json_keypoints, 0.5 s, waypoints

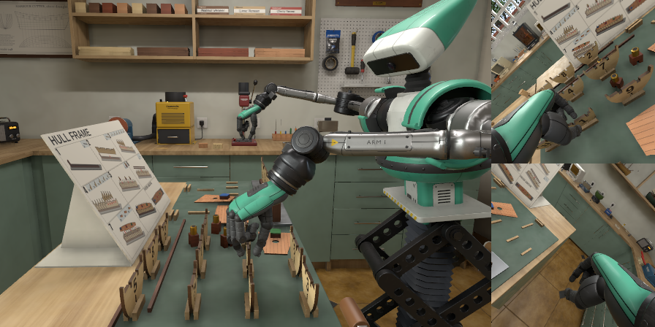R 547 -438 173, 0 0 -100, 96 28 0, 5, tips 15 33 124, 16 61 125, 6 43 74, -10 40 66, -22 39 60. L 480 396 60, 0 0 -100, -99 -12 0, 5, tips 15 -32 124, 16 -61 125, 7 -43 74, -10 -41 66, -21 -40 59. Base. Camera 442 970 335, 8 -98 -19, -100 -8 1
{"right": {"points": [546.7, -438.0, 292.7, 534.9, -441.8, 172.7, 558.6, -434.8, 172.7], "thumb": [14.8, 32.8, 124.1], "index": [15.9, 61.3, 125.2], "middle": [6.5, 43.5, 73.8], "ring": [-9.9, 40.1, 66.2], "little": [-21.5, 39.0, 59.7]}, "left": {"points": [480.0, 396.5, 180.4, 467.5, 394.8, 60.4, 492.3, 397.9, 60.4], "thumb": [14.8, -32.3, 124.5], "index": [15.6, -61.2, 125.5], "middle": [6.5, -43.4, 74.3], "ring": [-10.2, -40.5, 65.7], "little": [-21.1, -39.6, 58.9]}, "base": [0.0, 0.0, 0.000]}

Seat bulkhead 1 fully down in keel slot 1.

{"right": {"points": [546.5, -438.2, 292.9, 535.1, -441.8, 172.9, 558.0, -435.1, 172.9], "thumb": [15.0, 33.0, 124.1], "index": [15.4, 61.0, 124.6], "middle": [6.4, 43.5, 74.0], "ring": [-10.0, 40.2, 65.7], "little": [-21.4, 39.1, 59.7]}, "left": {"points": [479.6, 395.5, 179.9, 470.1, 395.1, 59.8, 490.0, 397.6, 59.9], "thumb": [14.8, -37.3, 124.5], "index": [15.6, -56.2, 125.5], "middle": [6.5, -43.4, 74.5], "ring": [-10.2, -40.7, 64.5], "little": [-21.5, -39.7, 58.4]}, "base": [0.1, 0.2, 0.000]}
